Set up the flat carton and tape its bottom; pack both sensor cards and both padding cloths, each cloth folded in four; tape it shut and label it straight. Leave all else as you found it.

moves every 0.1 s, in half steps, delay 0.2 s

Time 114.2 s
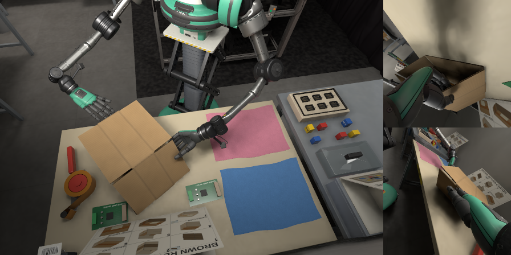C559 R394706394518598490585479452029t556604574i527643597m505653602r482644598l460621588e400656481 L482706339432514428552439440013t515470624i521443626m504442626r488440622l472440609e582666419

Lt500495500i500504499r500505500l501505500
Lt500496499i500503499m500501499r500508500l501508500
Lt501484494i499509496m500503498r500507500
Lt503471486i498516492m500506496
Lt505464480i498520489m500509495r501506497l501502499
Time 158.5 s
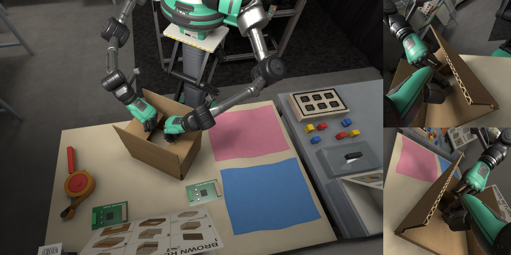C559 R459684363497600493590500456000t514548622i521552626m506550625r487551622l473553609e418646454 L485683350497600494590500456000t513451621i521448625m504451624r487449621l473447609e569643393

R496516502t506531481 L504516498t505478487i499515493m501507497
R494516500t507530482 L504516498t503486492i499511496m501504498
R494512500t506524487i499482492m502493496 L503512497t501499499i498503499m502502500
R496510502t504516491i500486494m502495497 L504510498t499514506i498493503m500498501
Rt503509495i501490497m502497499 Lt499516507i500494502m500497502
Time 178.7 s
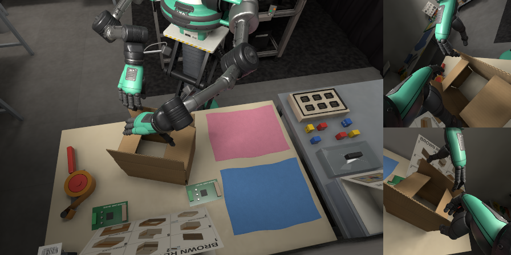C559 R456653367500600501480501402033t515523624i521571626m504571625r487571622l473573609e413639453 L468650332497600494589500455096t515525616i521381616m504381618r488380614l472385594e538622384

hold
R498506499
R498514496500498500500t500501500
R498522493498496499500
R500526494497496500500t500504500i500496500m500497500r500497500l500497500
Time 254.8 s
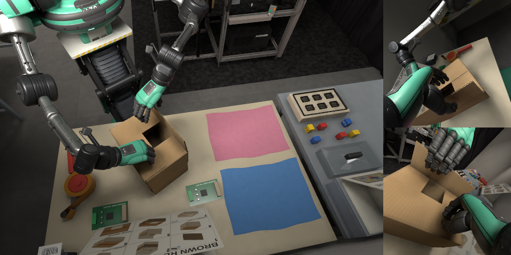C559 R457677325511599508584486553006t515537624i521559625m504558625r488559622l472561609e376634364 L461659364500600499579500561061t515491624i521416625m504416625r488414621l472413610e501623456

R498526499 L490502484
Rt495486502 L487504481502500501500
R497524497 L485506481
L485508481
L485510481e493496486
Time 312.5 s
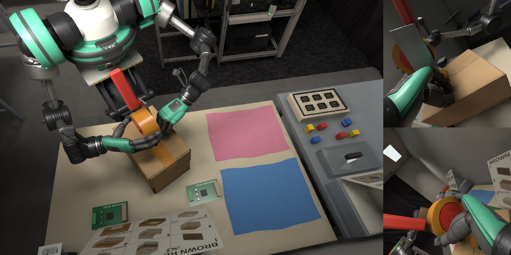C559 R461647342561502579579495439096t514493623i522613619m505613623r488609621l471607601e361688372 L474675355478596482574529560013t515468625i521441625m504441626r488439621l473437609e513658455

R483504520495500496500 L501514498t497506501
R483504520495498496500 Lt497506500
R482504521495498496500t498531501
R483504522495500496500 L501514498t497506501
R482506521495500496500 Lt497506501
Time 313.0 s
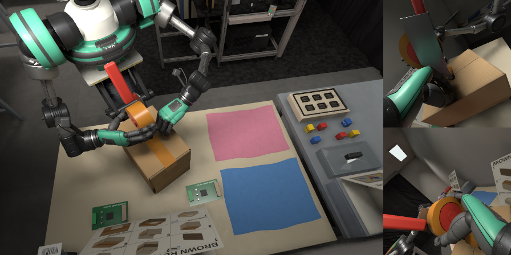C559 R456647348561504579579489439096t514493623i522613619m505613623r488609621l471607601e356690377 L474675355478596482574528560012t515467625i521441625m504441626r488439621l473437609e513658455

R482504521497500497500 L501514498
R482504521498500496500
R484506521498500496500t499531501i496484504m500477502
R484506521495498496500 Lt497507502
R483504520495498496500 L501514498
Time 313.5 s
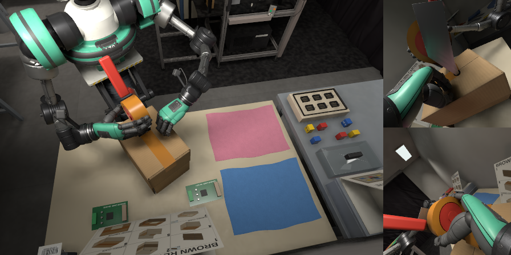C559 R451647354562505579578483440096t514493623i522613619m505613623r488609621l471607601e352692383 L474676355478596482574529560010t515466624i521441625m504441626r488439621l473437609e513658455

R482504521495500496500
R482506521495500496500 Lt497508502
R482506521495500496500
R483506520497500495500 Lt497509502
R483506520498500496500t500531501r501493501
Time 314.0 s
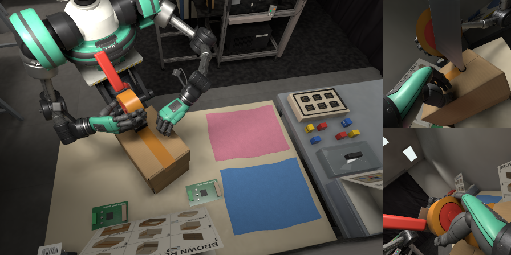C559 R446647360562507578577476441096t515493623i522612619m505613623r488609621l471607601e348693389 L474676355478596482574529560009t515464624i521441625m504441626r488439621l473437609e513658455

R483506520497498497500
R483506520495498496500 Lt497510502
R484506521495500496500r501490503
R483506522498500496500
R482506521497500497500
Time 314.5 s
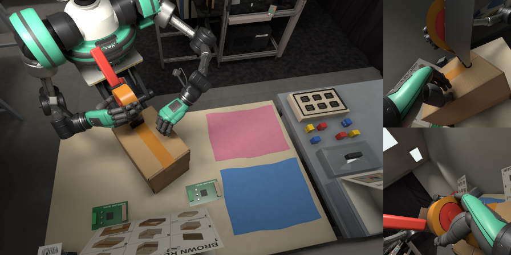C559 R442647366562509578576468443096t515493623i522613619m504613623r487609620l471607601e345694396 L474676355478596482574529560009t515464624i521441625m504441626r488439621l473437609e513658455

R484506518497500497500t500531501r502493502 Lt497511502
R488506514498498499500
R491504511501498498500
R495504506501500498500 L501516498
Lt497511502
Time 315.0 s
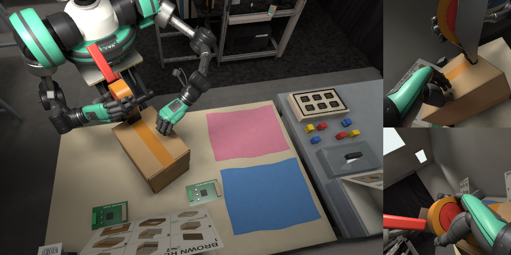C559 R437648372563510577574462445096t515493623i522612619m504613623r487609621l471607601e342694403 L474675355478596482574529560009t515465624i521441625m504441626r488439621l473437609e513658455

hold
L501514498
Lt497512502
R500504497 L501516498
R500504500502500501500
R497504503500500500500t501531501i495484504r502493502
R495504506498500499500 L501514498t498512502
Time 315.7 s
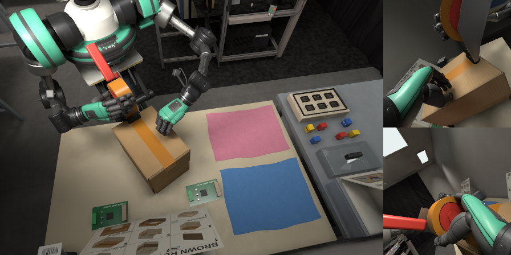C559 R436648373563510577574461445096t515493623i522612619m504613623r488609621l471607601e341694405 L474675355478596482574529560010t515465624i521441625m504441626r488439621l473437609e513658455

R492504509498500499500
R492506512498500499500
R492506512498500496500
R492508509498500496500
R492508509497500497500 Lt498510502
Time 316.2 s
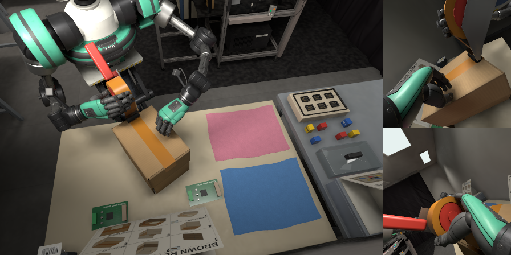C559 R434649376563512577573457447096t515493623i522613619m504613623r488609621l471607601e340694408 L474675355478596482574529560011t515466624i521441625m504441626r488439621l473437609e513658455

R492508509497500497500
R492510509497500497500e481492513 L501516498
R492512509497500497500e474490509
R492512509497500497500t503531501r501493502e475490510 Lt498509502
R491512508497500497500
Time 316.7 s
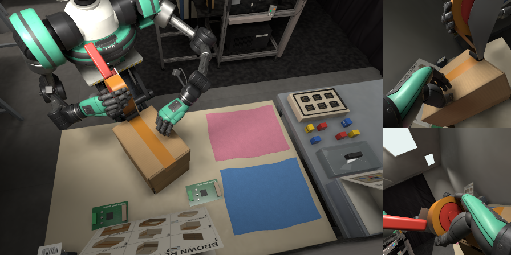C559 R432650379564513576570450449096t514493623i522613619m504613623r488609621l471607601e339693413 L474675355478596482574529560011t515466624i521441625m504441626r488439621l473437609e513658455

R491514508498498499500
R493516508498498499500
R495516506498500499500
R495518506500500500500t506530501i493483504e486492517
R495522506500500500500e478490510 Lt498509502
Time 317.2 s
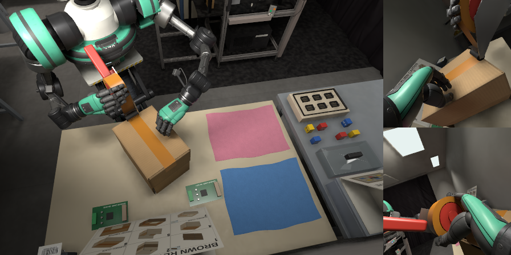C559 R429651382564515576568443454096t513494623i523613619m505614623r488610621l471607601e336692416 L474675355478596482574529560011t515466624i521441625m504441626r488439621l473437609e513658455

R497526503502500501500e476490506
R500518497501500498500t496530501i497483505r503496501e483494501
R500514497t495530501m503478502
R500516500498500499500t494530501
R500516500t492530500i499482505 L502514501
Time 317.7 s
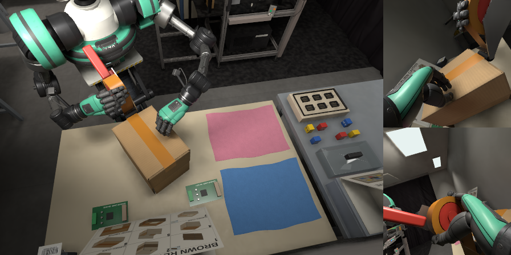C559 R428656384565515575566440455096t522494624i519613618m502613623r486608622l471607601e332690419 L474675355478596482574529560010t515465624i521441625m504441626r488439621l473437609e513658455

R500516500t489531500i500482505m504478502 Lt497510502
R500518497
R501518498t486530500m505478502r505496501 L501516498
R501518498495498496500t484530500i502481506
R501516498
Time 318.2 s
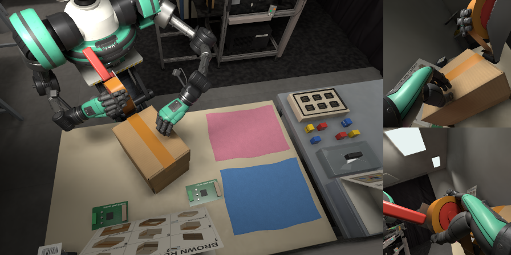C559 R428660384565515575566441454096t526495624i518614618m502613623r486608622l471607601e331689421 L474675355478596482574529560010t515465624i521441625m504441626r488439621l473437609e513658455

R501516498t481531500m506478502 Lt497511502
R501514498t482531499i502483505
R501510498
R501506498
R500504500t481531499i503484505m507479502r501494501 Lt497512502
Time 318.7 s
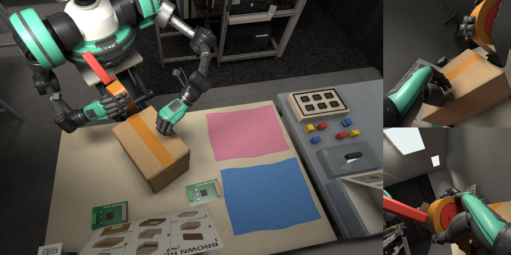C559 R428664384565515575567442454096t523495624i519612619m502613623r489609621l471607601e331689422 L474675355478596482574529560009t515465624i521441625m504441626r488439621l473437609e513658455

hold
R500498500
Rt487530499r501490503
hold
R503498497 L504516495 B498500500
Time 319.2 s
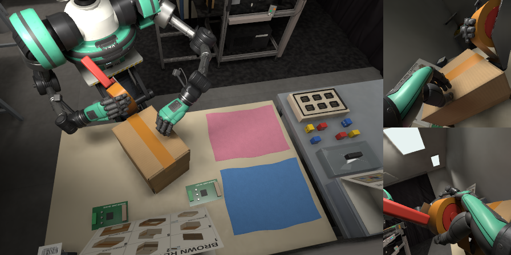C559 R428665384564515575567442454096t517496624i519613619m503614623r489610620l471607601e332689421 L474675355478596482574529560010t515465624i521441625m504441626r488439621l473437609e513658455

R507498492t487530499i503484505r501492502 L508516491 B495500500
R509498489 L510516488t496512501 B493500500
R512496486 L513516485 B490500500
R517496478494502495500t493530500i500486504r499490503 L516516479t496512501 B488500500
R518498473 L518516479 B486500500
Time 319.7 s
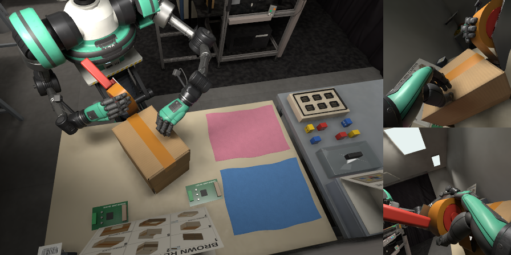C559 R428665384564515575567441455096t510495623i522611620m505613623r489610620l471607601e332690421 L474675355478596482574529560010t516466624i521441625m504441626r488439621l473437609e511658455

R519498472t496530500m502479502r498490503 L518514476 B486500500
R522498472t497530500m501479502r498492502 L519516475t498509502 B485500500
R522498472t499530500 L519516475 B485500500
R521498473 L520516477t499508503 B485500500
R518498476t500530501i499487503r500491503 L518516479t499508503 B486500500
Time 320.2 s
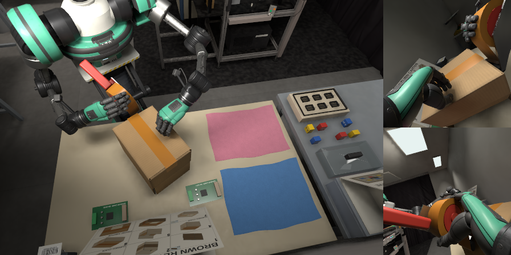C559 R428665384564515575566439456096t509494623i522610620m506613623r488610621l471607601e332693420 L474675355478596482574529560013t514468624i521441625m504441626r488439621l473437609e506657456

R516498479 L516516482t500508503 B488500500
R513498482t501530501m501479502r500490503 L513516485t501509502 B491500500
R509500487t502530501r499493502 L508516488 B493500500
R507500492 L507516492t502510502
Rt502530501i499487504 Lt502511502
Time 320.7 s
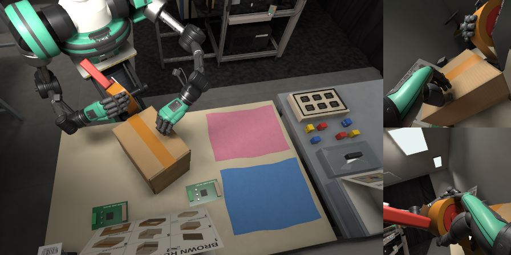C559 R428665384565516575566439456096t510494623i522611620m505613623r487610621l471607601e332694420 L474675355478596482574529560009t513465624i521441625m504441626r488439621l473437609e500655456

hold
Rt503530501i498487503r500492502 Lt502511502
hold
R500498497502500501500
Rt502530501i499487504m501479502r500492502 Lt502511502
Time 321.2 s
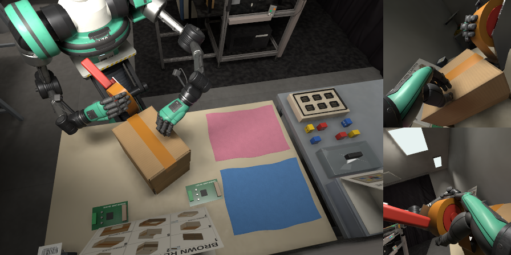C559 R428665384565516574565438456096t513494624i521611620m504613623r487609621l471607601e332694420 L474675354478596481574529560010t515465624i521441625m504441626r488439621l473437609e499655456

R501500498
hold
hold
hold
R502498504499502502500
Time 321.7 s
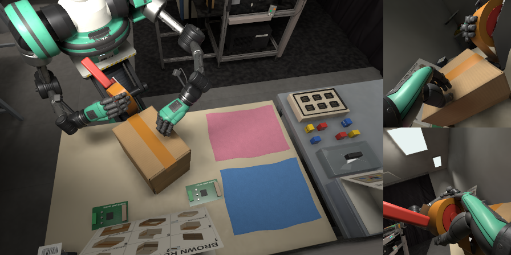C559 R428665384565516575566439456096t515494624i521611620m503612623r486608621l471607601e331694420 L474675354478596481574529560011t515466624i521441625m504441626r488439621l473437609e499655456

R503498508497504503500
R505496512495506503500
R504494514493508505500
R502492513492510506500 Lt502509502
R502490510492510506500
R500490506493510505500
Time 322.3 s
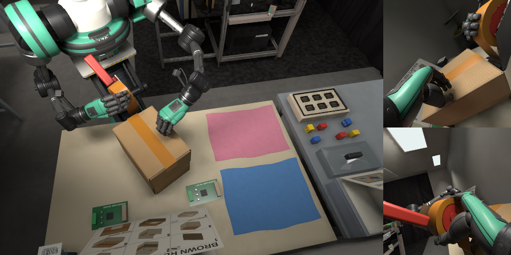C559 R429664386567520571565439455096t515494624i521611620m503612623r486608621l471607601e330694422 L474675354478596481574529560011t515466624i521441625m504441626r488439621l473437609e499655456

R500490506492510503500
R500490503492510503500
R499488502493508505500 L499516502
R497484497496506505500t499530500m503478502r502492502
R494484492
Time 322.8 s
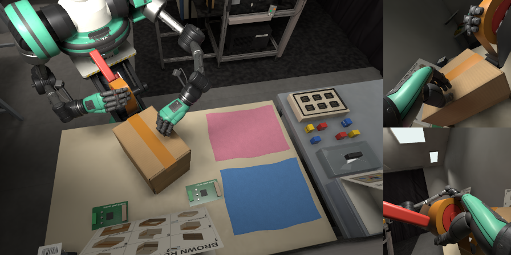C559 R429663388572528563564439454096t515494624i521611620m503612623r486608621l471607601e326692425 L474675354478596481574529560011t515466624i521441625m504441626r488439621l473437609e499655456

R491484486
R490484484 Lt502509502
R496488483
R505494485r501490503
R508498488
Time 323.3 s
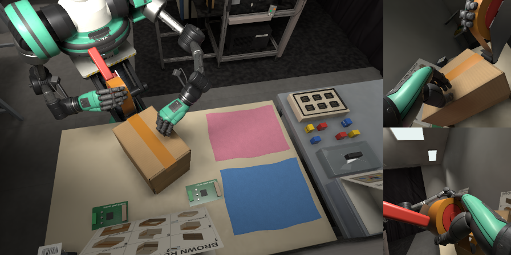C559 R427659386573531560564439453096t515495624i521611620m504613623r487609621l471607601e325692423 L474675354478596481574529560011t515466624i521441625m504441626r488439621l473437609e499655456

R508500491
Rr501493502 Lt502509502
hold
R501498498t496530500r501494502
hold
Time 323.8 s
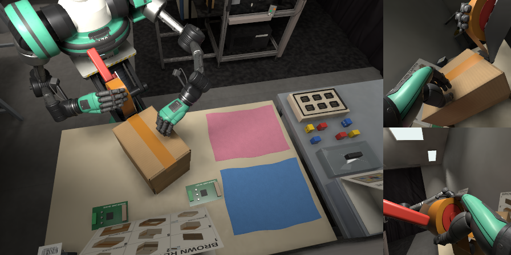C559 R428659383573531561564439453096t517495624i521611620m504613623r487609621l471607601e326692420 L474675354478596481574529560010t515466624i521441625m504441626r488439621l473437609e499655456

hold
R501496498
R501492498498500499500 Lt503508502
R503488497t495530500
R503486497
R504486495
R502488494
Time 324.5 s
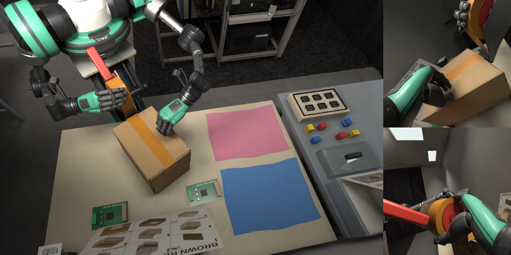C559 R429657383573531561564439453096t517495624i521611620m504613623r487609621l471607601e326692420 L474675354478596481574529560010t515465624i521441625m504441626r488439621l473437609e499655456

R504492493 Lt503509502
R505494494t493530500r502494501
R504496495
hold
Lt503510502
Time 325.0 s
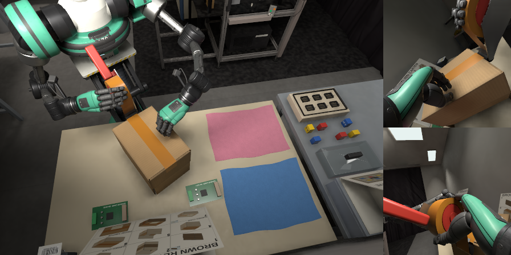C559 R429655383573531561565440453096t518495624i520611620m504612623r487608621l471607601e326692418 L474675354478596481574529560010t515465624i521441625m504441626r488439621l473437609e499655456

Rt492530500i500487504r502493502
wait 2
R503502497t491530500i501487504m503478502r502494502
R503506497
R501512496
R501514496495500496500 Lt503509502
R503514497t490530500
R503514497
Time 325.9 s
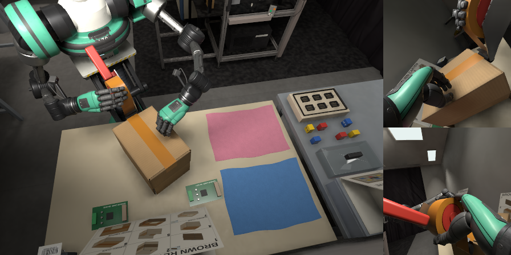C559 R429656383573531561565440453096t518494624i521611620m504612623r488608621l471607601e326692418 L474675354478596481574529560010t515466624i521441625m504441626r488439621l473437609e499655456

R503516497
R501516496
R502516494
R502516494
R503516497
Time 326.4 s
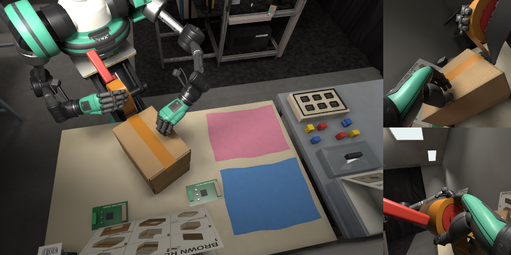C559 R429660383573531561564439453096t517494624i522611620m504612623r488608621l471607601e326693421 L474675354478596481574529560010t515466624i521441625m504441626r488439621l473437609e499655456

R503516497t489531500
R504516495
R502516494 Lt504509502
R502514494494502498500
R502512494
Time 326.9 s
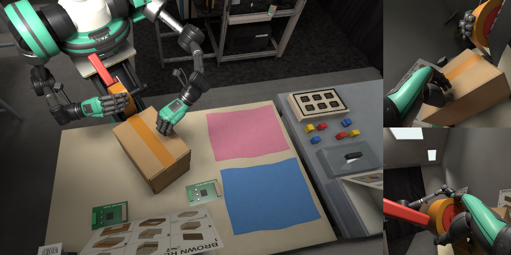C559 R429665383573531561564439453096t517494624i522611620m504612624r488608621l471607601e326693423 L474675354478596481574529560010t515466624i521441625m504441626r488439621l473437609e499655456

R504508495497500497500
R504506495
hold
hold
hold
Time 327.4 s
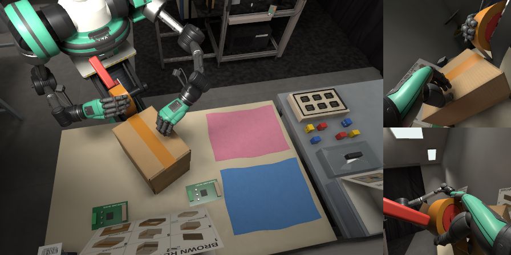C559 R429667383573531561564439453096t516494624i522611620m504612624r488608622l471607601e327693424 L474675354478596481574529560010t515466624i521441625m504441626r488439621l473437609e499655456

R505498491500500500500
R508496488503500503500
R510492485506502505500
R513490482508502507500
R514490481509500508500
R514490481511500509500 Lt504508502
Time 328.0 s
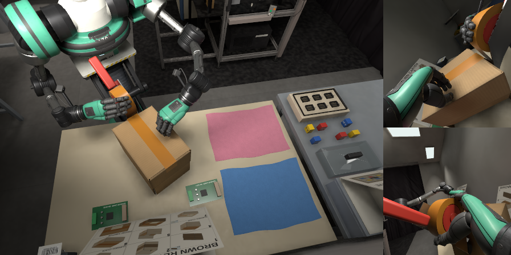C559 R430667382572531562566443451096t516494624i521611620m504612624r488608622l471607601e326693422 L474675354478596481574529560010t515466624i521441625m504441626r488439621l473437609e499655456

R514490481511502509500
R514492481511502509500
R514492481512500508500t490531500i501489503r501494501
R513494482512500508500
R513496482509500508500
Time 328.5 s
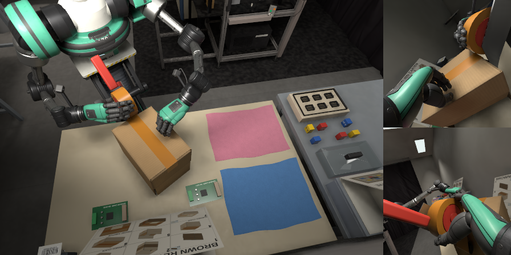C559 R433665378570530565571457444096t515494624i522611620m504612624r488608621l471607601e326692414 L474675354478596481574529560010t515466624i521441625m504441626r488439621l473437609e499655456

R513498485508502507500 L499516502
R510498488505502504500r501493502
R509498489503500503500 Lt506506502
hold
Rt493531500i499490503 L497518500t506506501
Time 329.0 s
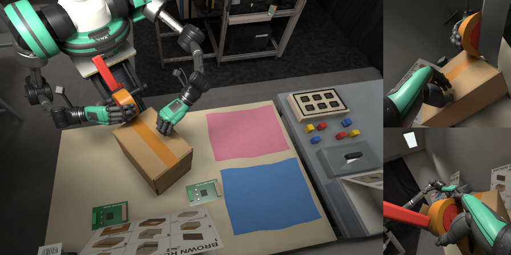C559 R434664376567529568574468441096t513493623i522610620m505612624r488608621l471607601e326691408 L474675354478596481575529560012t514467625i521441625m504441626r488439621l473437609e499655456

Lt506506501
Lt507505501
L499516502
Rt494531500
R504502495
R497500503498502496500 L496516502t507505501
R488500511500502497500t495530501r500494502
R478496516 Lt507505501
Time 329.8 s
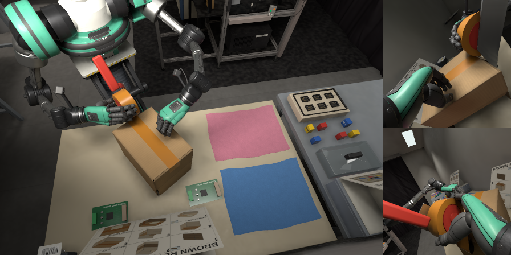C559 R435664375566529569575470441096t513494624i522610620m504612624r488608621l471607601e326691406 L474675354478596481575529560011t514467624i521441625m504441626r488439621l473437609e499655456

R468494515500500497500t500530501i498490503m502477502r500491502 Lt507506502
R462490510
R462490501500500497500t503530501 Lt506508502
R461488496497500497500r500488503 L497514503
R461486493t504529501m502477502 L499516502
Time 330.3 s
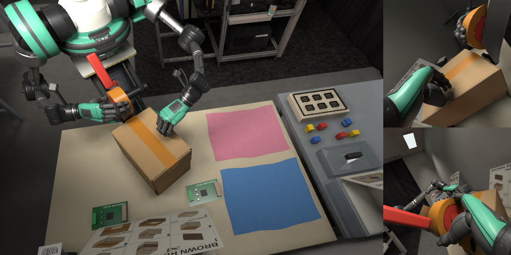C559 R428663378568528568573469440096t510494623i522611620m504613623r487609620l471607601e322690413 L474676354478596481574529560008t517463624i521441625m504441626r488439621l473437609e499655456

R461486493498498499500 Lt503510503
R466486494 Lt502511503
R473490495t501529501i498489503r501491503 Lt501511503
R480492496498500499500 Lt500512503
R490496496 Lt500512503
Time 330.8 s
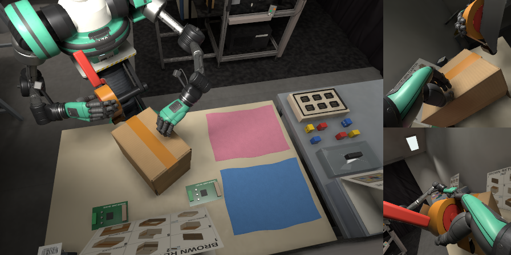C559 R418660377568529568573467440096t514494624i521611620m504612623r487608621l471607601e318688416 L474676354478596481574529560008t518463624i521441625m504441626r488439621l473437609e499655456

Rr501493502 Lt499512503
Lt499512503
Lt499512502
R498498499 L499516502t498506501m500501500r500501500l500502500
R485494495495498503500 L499510502i500501500
R471488491488494508500 L502502501t498501501i500503500m500503500r500502500l500503500
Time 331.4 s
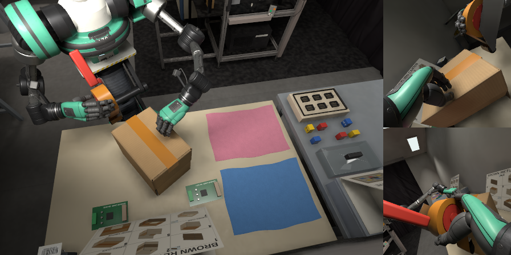C559 R416659377568529567573466441096t515494624i521611620m504612624r487608621l471607601e317688417 L474675354478596482574529560009t517465624i521441625m504441626r488440621l473437609e499655456

R456484483480492514500 L503490503t499500500i500502499m500501499r500503500
R446482477476492516500 L505482504t499493498i500504499m500503499r500507500l499506500
R443484474474490517500 L506478505t501486495i500507497m500504498r500507500l499506500
R446488474473490519500 L508482509t502482493i499509497m500505498
R448494468472490520500 L511490509500498506500t499505502i500499501m500500501r500502500l500503500
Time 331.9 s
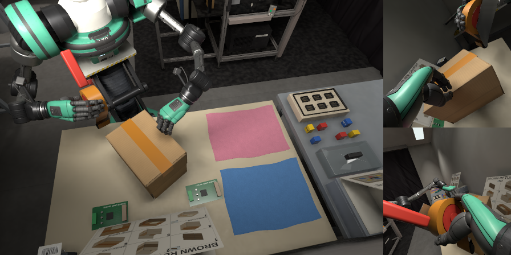C559 R406657373561545565579465450096t515494624i521611620m504612624r487608621l471607601e312684412 L475673355478596482574528560001t516460623i521445625m504444625r488445622l472443610e500655456

R449500464473488519500 L515496510499496510500t499504503i500501502m500502502r500501500
R449508455471488518500 L518502513498494514500i500502501
R448514450471490518500 L521502516498494514500t500498501i500505500m500504500
R451522444473490519500 L524500518500496516500t501495499i500504499m500502499
R455526442473490519500 L525500519500496516500t502487495i500508497m500504498
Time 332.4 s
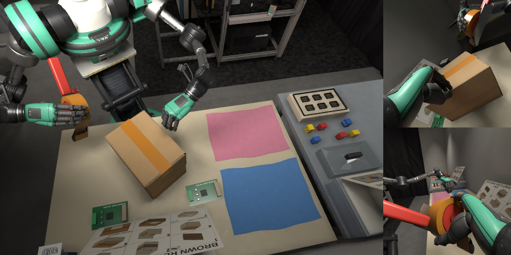C559 R392658363545570556589469466096t515494624i521611620m504612624r487608621l471607601e307678401 L478672358471594481570534562000t515460624i521447626m504448626r488449622l472447610e501655459

R460530439472490520500 L526502522500494516500t502486495i499509497m500504498
R466534439470490519500 L526502522498494514500t501497499i500504499m500501500
R476536442471490518500 L523500523498494514500
R485538447473490519500 L519500521500494516500m500501500
R497538452472490520500 L514502523498494517500
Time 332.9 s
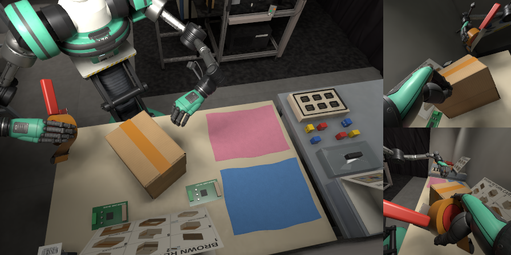C559 R380667347528588539596478482096t516494624i521611620m504612624r487608621l471607601e304670393 L484671362460589478562544565000t515457624i521448626m504450625r488449622l472447610e502658465

R504538456470490519500 L510506522498494517500i499503499
R510540458471490518500 L507514522498494517500t500497499
R512544455471492518500 L506520524497494519500
R514548456471490518500 L505528525499494520500i500503499e495520533
R513552458471490518500 L503534527499494520500
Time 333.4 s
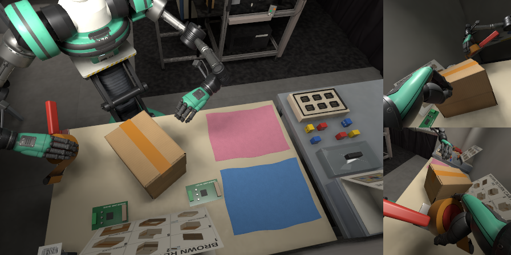C559 R380679334509598518600492494096t516494624i521611620m504612624r487608621l471607601e303664385 L487673368448582475551553568000t515458624i521448626m504450625r488449622l472447610e501662471

R513556461471490518500 L502538528498494517500
R512558462471490518500 L501542530498492517500
R512560465471490518500t497529501i498489503m502476502r502492502 L499544531499492520500
R511560469470492516500 L498544533499494520500t501496499
R510562477475494513500 L493546536497494521500
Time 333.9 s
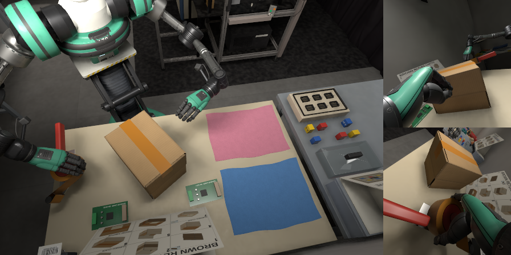C559 R382695322491599494600509504096t517494624i521611620m504612623r487608621l471607601e305660380 L487682375437572470537562570000t514458624i522449626m504450625r488449622l472447610e499669480

R509562481484494510500 L487548539497492524500
R506560484490496505500 L483546538498490527500
R506552487493498502500t496529501m503476502 L480542535497492524500
R504542493 L481534528500494518500
R501528496497500500500 L486526522499496513500
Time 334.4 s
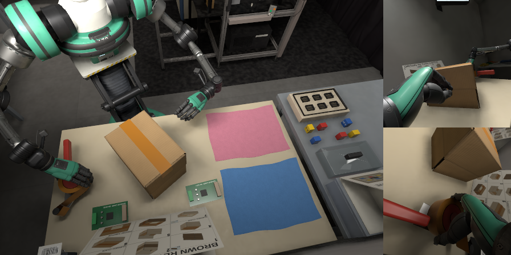C559 R383711316482596478598520507096t517494624i521611620m504612624r487608621l471607601e308662378 L484693384426556463518569570000t515458624i522448626m504450625r488449622l472447610e492677490

R501512498 L492512512
hold
Rt495529501i499489503 L499500502500500500500
hold
hold
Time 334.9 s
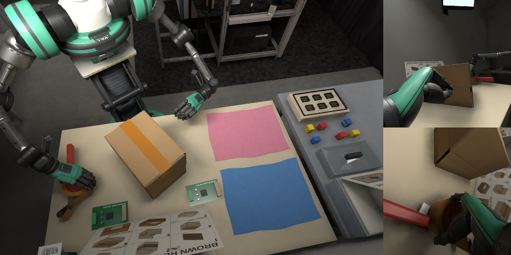C559 R384717314482595476598520506096t517494624i521611620m504612624r488608621l471607601e309665379 L482698387423550461510570570000t515458624i522448626m504450625r488449622l472447610e488681495

L500498500t501497499
hold
R500496503 L499498502
R499496504 L497496503
L499496504
R499496502
hold
